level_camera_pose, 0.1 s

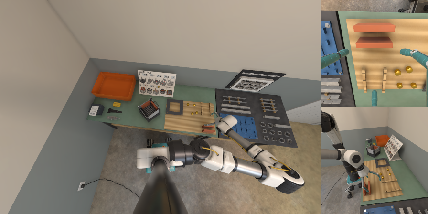R 505 1045 283, 2 97 26, -81 -14 57, 137, tips 0 -75 200, 65 38 200, -64 37 200. Base. Camera 1974, -1 92 39, 100 1 0
R626761321502597526419486557137t500500500i500500500m500500500 B500500500

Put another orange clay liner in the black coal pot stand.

R626763321502597526419486557138t500499500
